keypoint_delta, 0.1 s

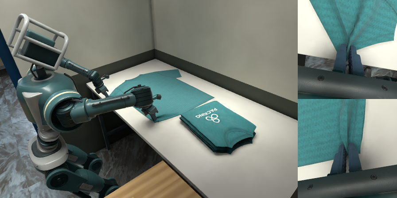R -40 819 1071, 25 95 20, 58 1 -81, 7. L -379 817 1361, 26 95 18, 57 0 -82, 7. Base. Camera 1640, -5 53 84, 100 9 0

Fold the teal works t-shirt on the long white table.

R497491497497503493491503501 L496489497498502493492502500 B500500500
